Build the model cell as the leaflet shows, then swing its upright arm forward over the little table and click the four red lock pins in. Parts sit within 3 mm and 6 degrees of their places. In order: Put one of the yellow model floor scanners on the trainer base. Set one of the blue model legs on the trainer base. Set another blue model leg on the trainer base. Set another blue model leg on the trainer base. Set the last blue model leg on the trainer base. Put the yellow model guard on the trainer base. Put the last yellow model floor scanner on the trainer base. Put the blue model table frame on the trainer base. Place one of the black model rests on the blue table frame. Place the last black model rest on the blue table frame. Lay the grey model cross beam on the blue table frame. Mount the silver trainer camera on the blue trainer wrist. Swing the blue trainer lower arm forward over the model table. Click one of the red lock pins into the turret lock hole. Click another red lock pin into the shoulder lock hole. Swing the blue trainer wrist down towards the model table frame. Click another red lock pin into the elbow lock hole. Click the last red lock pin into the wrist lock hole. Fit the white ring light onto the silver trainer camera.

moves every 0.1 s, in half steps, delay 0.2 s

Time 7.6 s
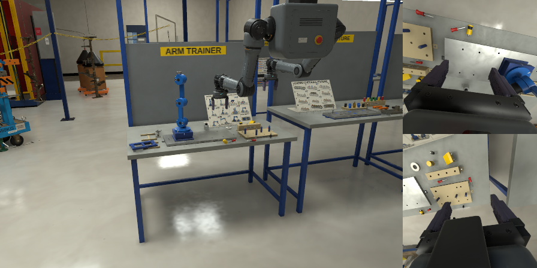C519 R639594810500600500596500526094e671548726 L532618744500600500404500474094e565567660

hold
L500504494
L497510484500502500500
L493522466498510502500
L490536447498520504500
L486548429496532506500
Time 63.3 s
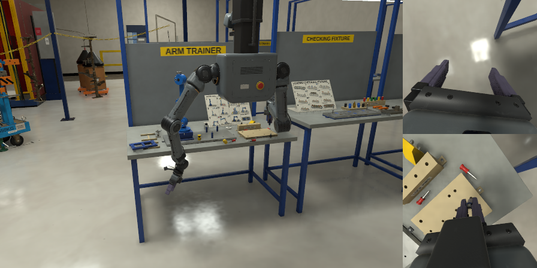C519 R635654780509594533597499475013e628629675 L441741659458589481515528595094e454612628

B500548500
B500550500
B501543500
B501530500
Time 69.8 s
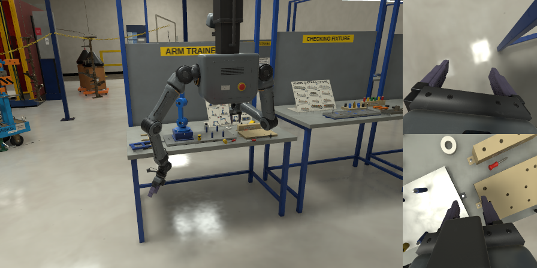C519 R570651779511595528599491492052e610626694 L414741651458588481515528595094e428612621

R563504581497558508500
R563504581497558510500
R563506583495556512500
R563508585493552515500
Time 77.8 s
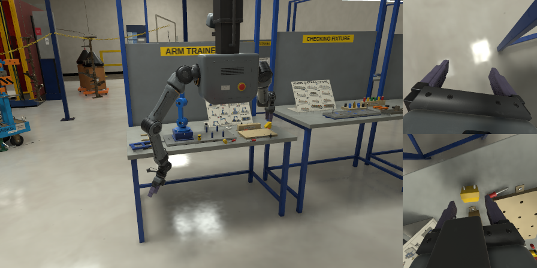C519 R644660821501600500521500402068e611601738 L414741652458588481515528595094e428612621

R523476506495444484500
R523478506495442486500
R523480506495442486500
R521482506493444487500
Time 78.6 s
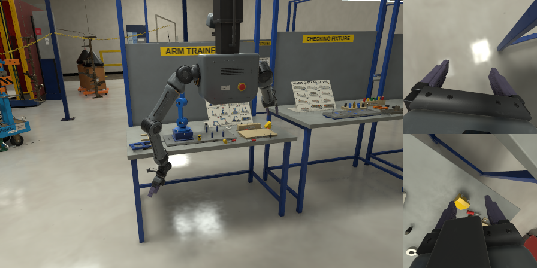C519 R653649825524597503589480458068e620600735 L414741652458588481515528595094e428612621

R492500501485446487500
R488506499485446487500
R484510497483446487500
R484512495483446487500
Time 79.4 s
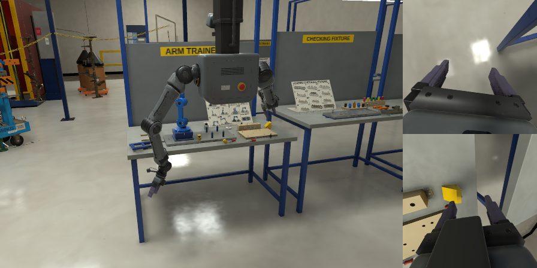C519 R648652824541591506581461543068e623602731 L414741651458588480515528595094e428612621

R484514495475448488500
R484514495475448488500
R484514495473450488500
R482516495473452488500
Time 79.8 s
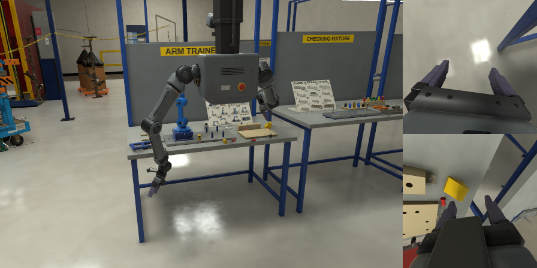C519 R644655823547588507553465578068e624602731 L414741652458588480515528595094e428612621

R482518495471452488500
R482522495469450486500
R484524495471454488500
R486526495471458488500
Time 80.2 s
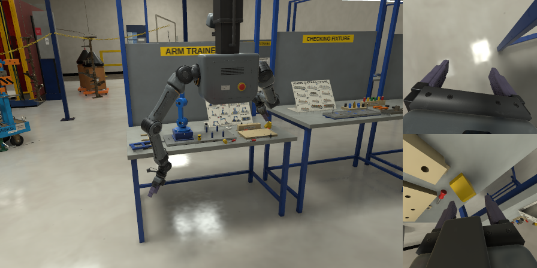C519 R640658822553585507521479595068e624600732 L414741652458588480515528595094e428612621

R490530495477468492500
R496530496486480495500
R502522498492490499500
R502510500
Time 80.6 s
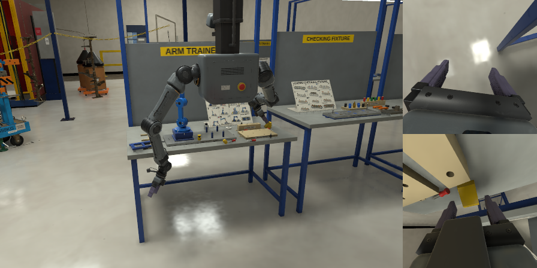C519 R638665821558581506491498600068e623598735 L414741652458588481515528595094e428612621

R500502500500500500500
hold
hold
R504508502
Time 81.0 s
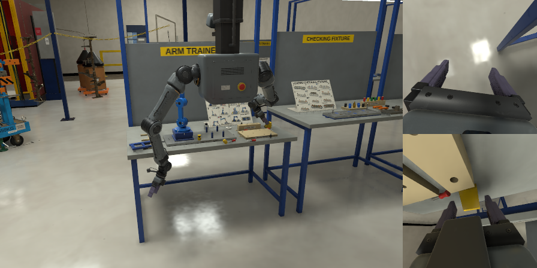C519 R638667821558581506490500599068e623598736 L414741652458588481515528595094e428612621

R512518503500498500500
R520528502
R522534500
R520530500
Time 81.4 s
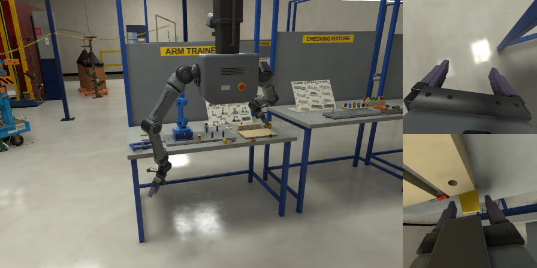C519 R640670821558581506489500599068e623597737 L414741652458588481515528595094e428612621

R514522503
R508512503
hold
R500500498
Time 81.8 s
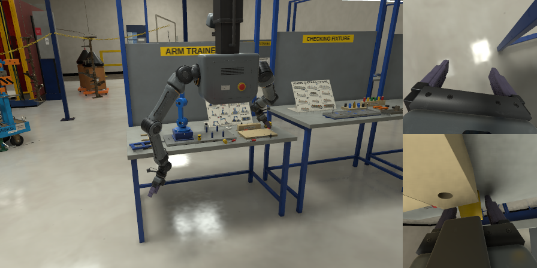C519 R644675821558581506489500599068e622596738 L414741652458588481515528595094e428612621

R500500498500500500460
R500500500500500500460
R500500500500500500460
hold
hold
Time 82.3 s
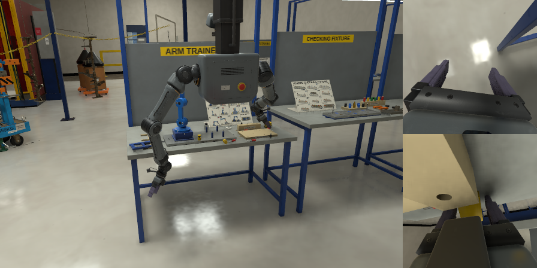C519 R644675821558581507489500599068e622596738 L414741652458588481515528595094e428612621

hold
hold
hold
R500500500500500500460
R500500500500500500490
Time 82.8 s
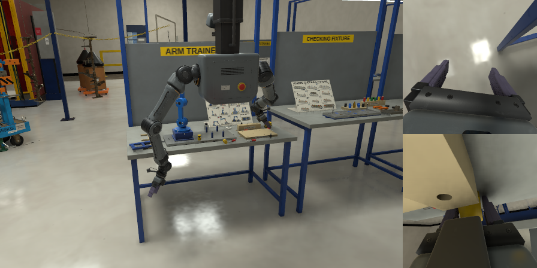C519 R644675821558581507489500599050e622596738 L414741652458588481515528595094e428612621

R500500500500500500490
R500500500500500500490
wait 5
R500488500
R498472498502500502500
R492450495510506501500
R485434487520514500500
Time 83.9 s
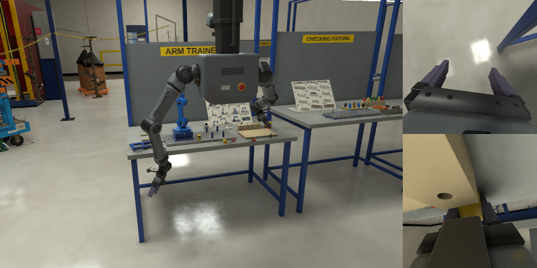C519 R644674821558581507489500599049e624596736 L414741651458588480515528595094e428612621

R474436476532524501500
R465444469541532505500
R463454465545534506500
R463460467547534508500
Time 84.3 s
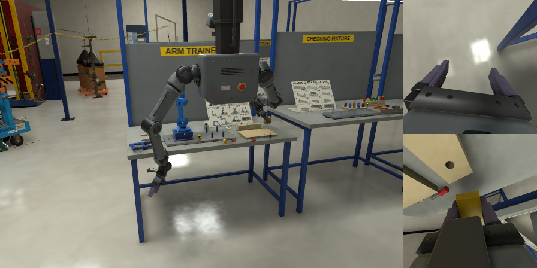C519 R639660817558580515502480598049e630604725 L414741652458588481515528595094e428612621

R463464469549534510500
R466466471547532512500
R466468471547530514500
R466470471547530514500
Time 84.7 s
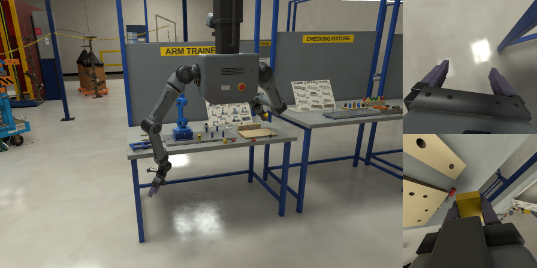C519 R631651810557577529528449581049e635609712 L414741651458588480515528595094e428612621

R464470471545530516500
R464470471546528520500
R463470469546528522500
R463468467546528522500
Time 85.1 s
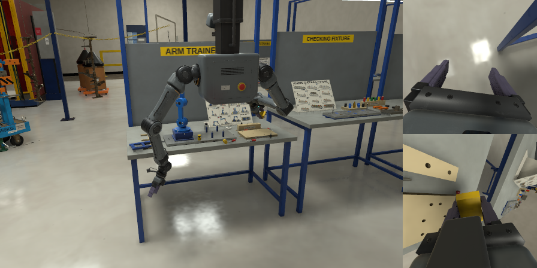C519 R623644803556571542551430550049e644606705 L414741651458588480515528595094e428612621

R459466465546526524500
R457464463544524527500e539454509
R455464459540522527500e529458514
R455466459534518523500
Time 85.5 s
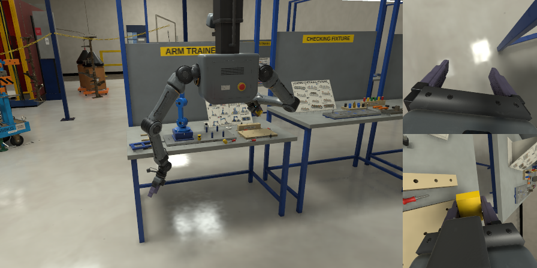C519 R615637796554564555571430512049e654597706 L414741651458588480515528595094e428612621

R465472469521512514500
R478482480508506505500
R489490491502502502500
R496496498
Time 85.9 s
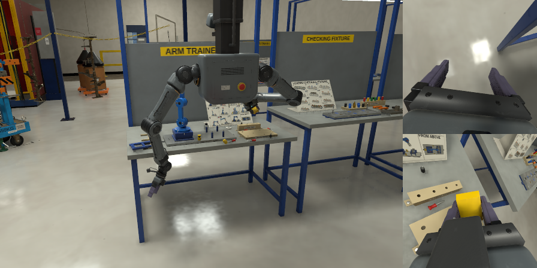C519 R607631788551559562580441491049e656591709 L414741651458588480515528595094e428612621

hold
hold
hold
B499504500
B498510500
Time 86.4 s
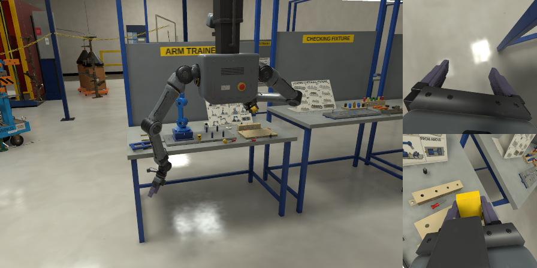C519 R605630787551559562580441489049e656592709 L414741652458588481515528595094e428612621

B497518500
B495525500
B494532500
B493539500
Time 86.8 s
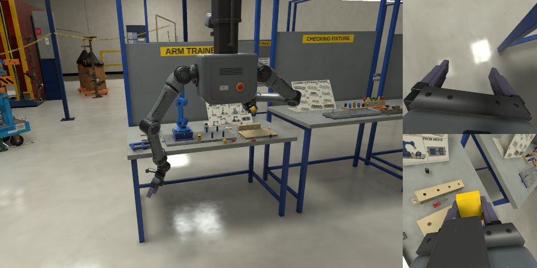C519 R601630785551559562580441489049e649592706 L409741649458588481515528595094e421612618

B491545499
B490550499
B490555500
B489559500
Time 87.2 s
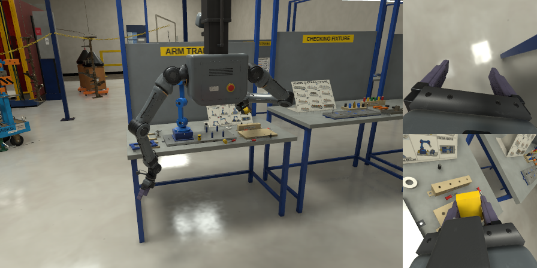C519 R584630777551559562580441489049e632592697 L393741642458588481515528595094e403612609

B488563500
B487566499
B487568499
B487569500
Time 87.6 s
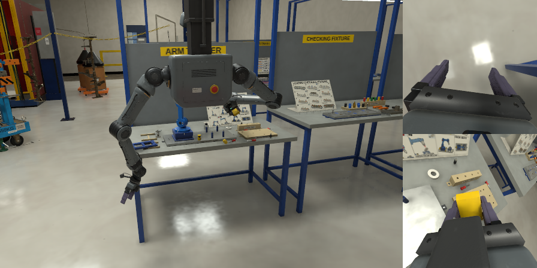C519 R560630765551559562580441489049e607592685 L368741630458588481515528595094e378612597

B487569500
B487569499
B487568499
B487566500
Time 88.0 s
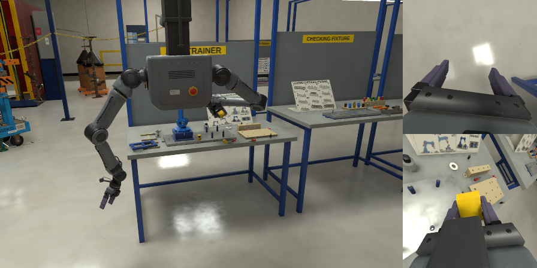C519 R532630751552559562580441489049e579592671 L340741616457588481516528595094e350612584

B488563500
B489560500
B490556499
B490551499
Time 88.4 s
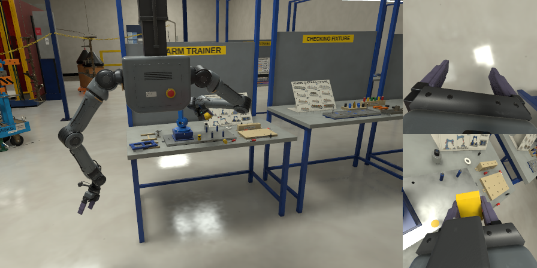C519 R506630738552559562580441489049e553592658 L313741603457588481516528595094e324612572

B491545500
B492539500
B494533500
B495526500
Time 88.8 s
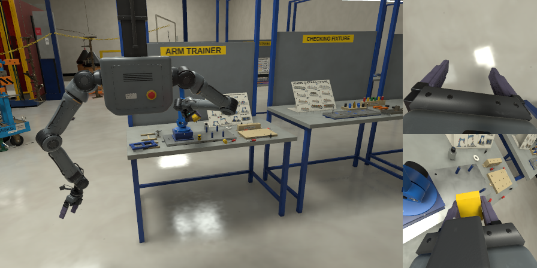C519 R486630728552559562580441489049e534592649 L293741594457588481516528595094e306612563

B496519500
B498512500
hold
hold
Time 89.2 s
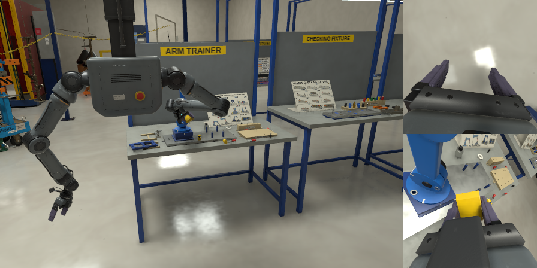C519 R476630723552559562580441489049e526592645 L284741589457588481516528595094e297612559

hold
hold
hold
hold
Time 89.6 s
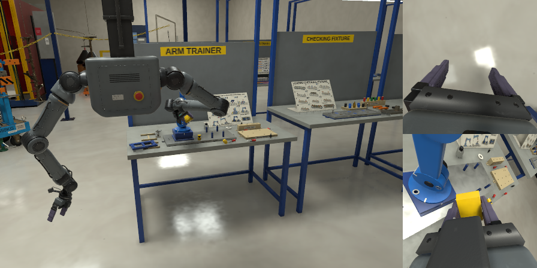C519 R476630724552559562580441489049e526592645 L284741589458589481516528595094e297612559

hold
hold
hold
hold
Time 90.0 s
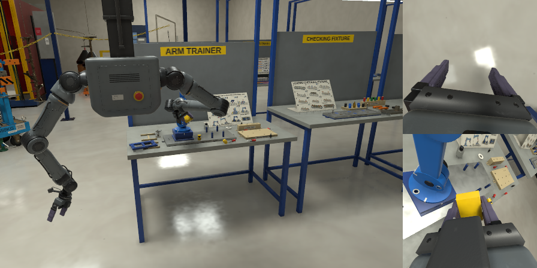C519 R476630724552559562580441489049e526592645 L284741589458588481516528595094e297612559

R488506503502500502500
R474514506504502504500
R453528512513504509500
R431540520522506518500
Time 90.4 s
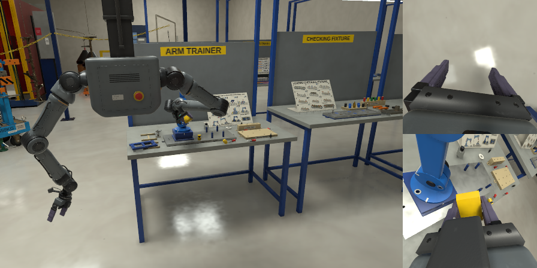C519 R474631724551559563581443487049e525592647 L284741589458588481516528595094e297612559

R418546525528510528500
R410552525533514537500
R412554525531524540500
R418552525523532538500
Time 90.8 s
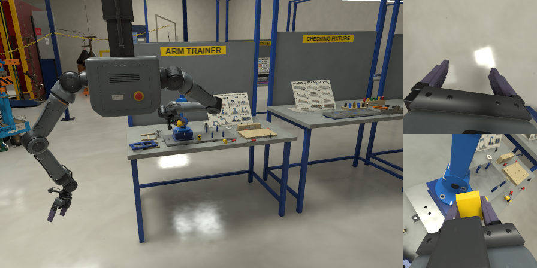C519 R456641729546554571588464471049e514591663 L284741589457588481516528595094e297612559

R423550520517540535500
R431548518512546529500
R439544519508552519500
R445540520505554514500
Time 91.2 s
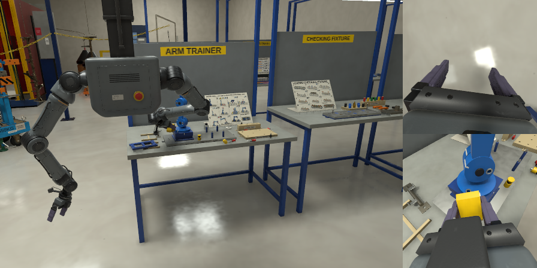C519 R440652734552556564581492441049e494600670 L284741589457588481516528595094e297612559

R454536526505556508500
R470532530502556504500
R506524528502552500500
R540516519502544498500
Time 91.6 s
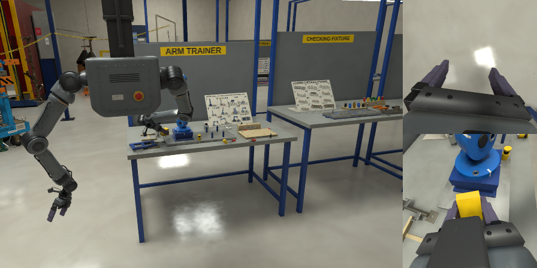C519 R430661739571559539549499413049e466605673 L284741589457588481516528595094e297612559

R549514510502528498500
R534514503502514498500
R514510499
hold
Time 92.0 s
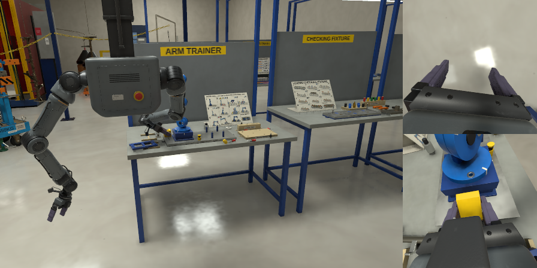C519 R438664742579557522527500404049e459604673 L284741589458588481516528595094e297612559

hold
hold
hold
hold
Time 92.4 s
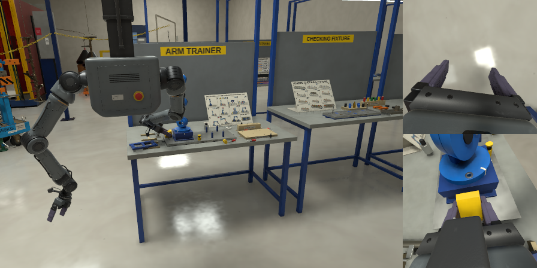C519 R438665742579557522527500404049e459604673 L284741589458588481516528595094e297612559

R502502502498500502500
R504506502498500504500
R502508500498500502500
R500510500
R498512500
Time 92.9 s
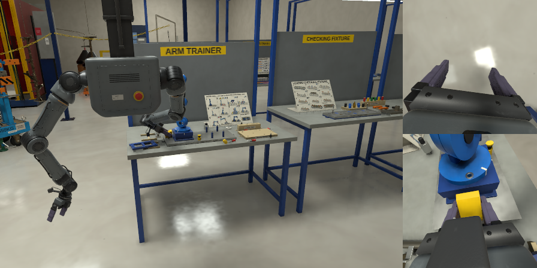C519 R439666742578559521527499404049e459605673 L284741589457588481516528595094e297612559

R500514500
R500514500
R500514498
R500508498
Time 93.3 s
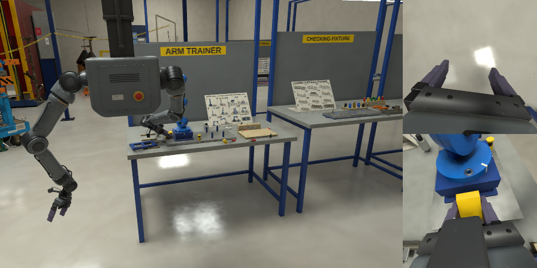C519 R439668742578559521527499404049e458605673 L284741589457588481516528595094e297612559

hold
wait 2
R500504498498500500513
hold
hold
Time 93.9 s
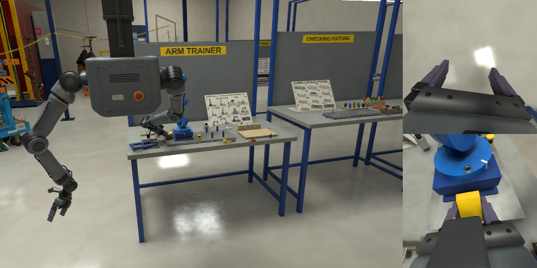C519 R439669742578559521527499404049e457605673 L284741589458588481516528595094e297612559

hold
hold
hold
R496496500
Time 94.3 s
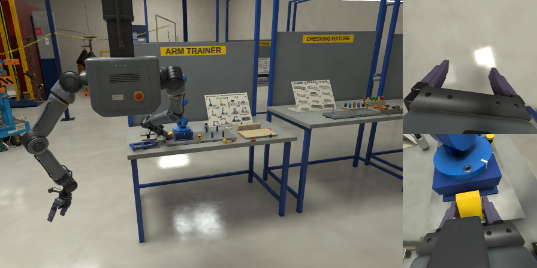C519 R439670742578559521527499404062e457605673 L284741589457588481516528595094e297612559

R488488497
R471476492502498502503
R453464488504496502500
R447452486509490507500
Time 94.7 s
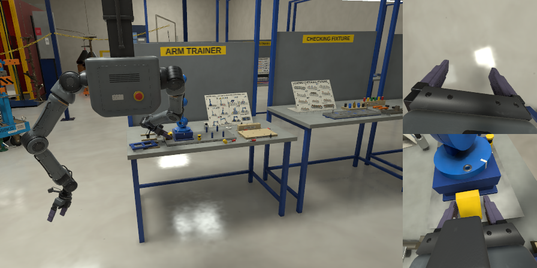C519 R437668741578559521527499404065e457605673 L284741589457588481516528595094e297612559

R449442484516478519500
R472440480520468524500
R504446478524464528500
R532456477526464530500
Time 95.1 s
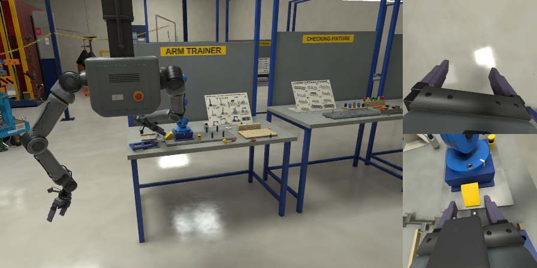C519 R425657738568564536538511408065e468606672 L283741589457588481516528595094e297612559

R552468478528464530500
R568478476528470530500
R584486473522478528500
R588496471512490523500
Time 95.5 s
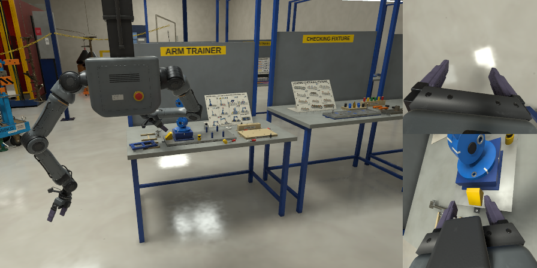C519 R433648733540566564556538426065e500598668 L284741589458588481516528595094e297612559

R582506471497504514500
R574512472487512509500
R566514473478516506500
R560516477474518502500
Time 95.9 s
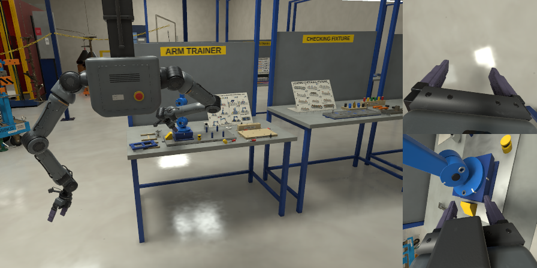C519 R451647727527568568552550430065e519594653 L284741589458589481516528595094e297612559

R560518477472520500500
R564520477466522501500
R572524472456524502500
R572530466454524502500
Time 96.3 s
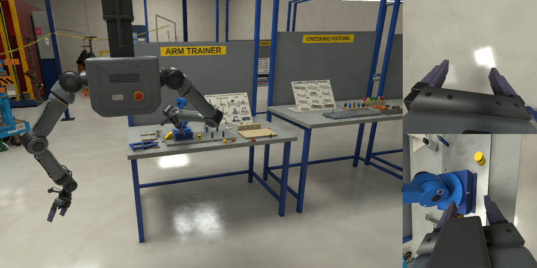C519 R465651722533580549540535415065e511612632 L284741589457588481516528595094e297612559

R566534469458520503500
R554530476468514505500
R535520485482508503500
R517510493492504501500
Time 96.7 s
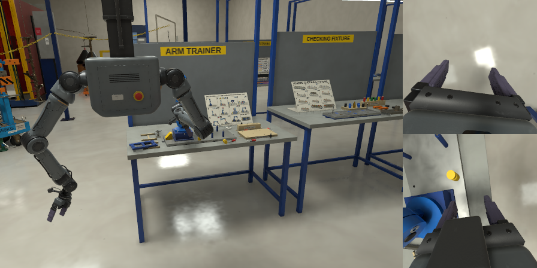C519 R480658715536592516525507403065e498621625 L284741589457588481516528595094e297612559

R506504498
hold
hold
hold
